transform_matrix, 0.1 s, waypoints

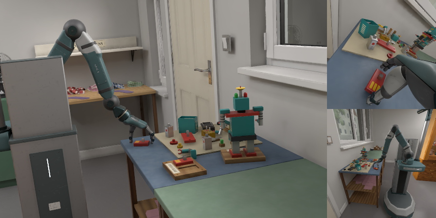R -34 -432 25, 15 -8 -99, -47 -88 -1, 88, tips 15 -5 124, 24 98 125, 6 98 125. Base. Camera -1720 -63 557, 94 -27 -22, -30 -95 -8
matrix: 0.868 -0.472 0.153 -0.034 -0.466 -0.881 -0.075 -0.432 0.170 -0.006 -0.985 0.025; gripper: 0.088; thumb: 0.015 -0.005 0.124; index: 0.024 0.098 0.125; middle: 0.006 0.098 0.125
base: 0.000 0.000 0.000

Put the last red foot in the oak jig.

matrix: 0.874 -0.464 0.147 -0.034 -0.457 -0.886 -0.078 -0.432 0.166 0.001 -0.986 0.021; index: 0.023 0.098 0.125; middle: 0.006 0.099 0.125
base: 0.000 0.000 0.001
